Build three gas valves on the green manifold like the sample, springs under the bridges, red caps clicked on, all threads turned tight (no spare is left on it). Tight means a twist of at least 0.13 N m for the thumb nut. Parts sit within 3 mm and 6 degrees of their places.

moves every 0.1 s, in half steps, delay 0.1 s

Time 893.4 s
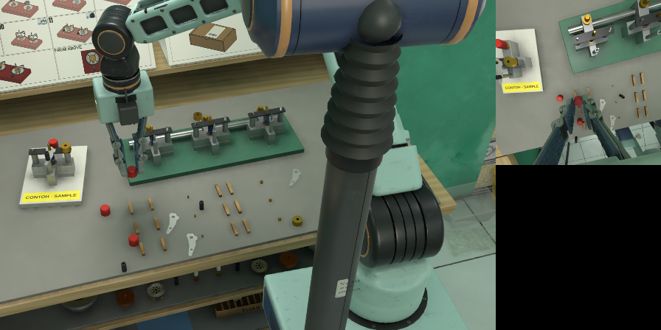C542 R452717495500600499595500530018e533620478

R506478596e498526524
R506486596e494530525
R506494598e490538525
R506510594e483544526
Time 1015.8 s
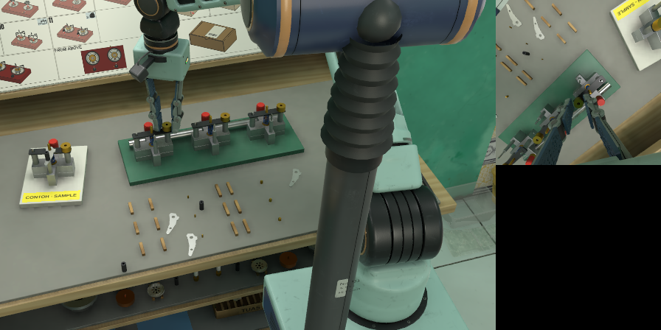C542 R465722526500600500402500519025e537626484

R498500500500596500500
R498498498500612500500
R500498500500616500500e483486481
R500498500500614500500
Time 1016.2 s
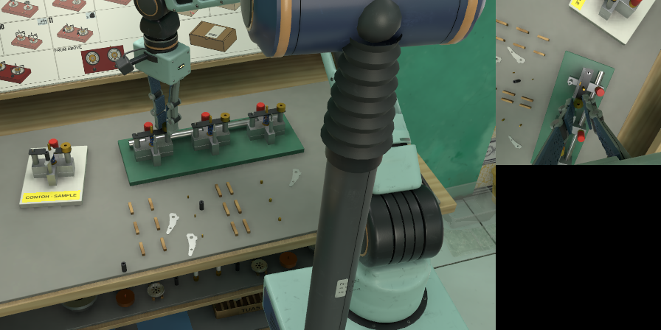C542 R465722526500600500436500577019e534622480

R500498500500614498494
R500498500500616498500
R502498500500616500500
R502498500500614500500
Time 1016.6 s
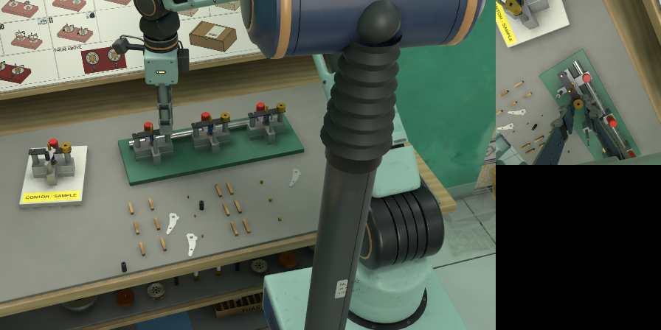C542 R465722526500600500518500598019e529619475

R500498498498616498500
R500498498498614498500
R500498498500614500500
R500498498500616500500
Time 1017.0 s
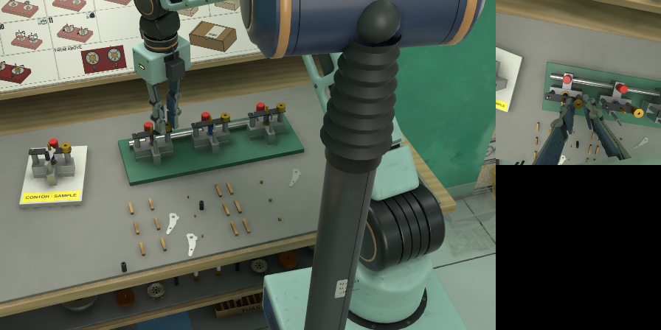C542 R465722526500600500587500549019e524617470

R500498498500614498500e482494485
R500498498500614498500
R500498498500614500500
R500498498500614500500
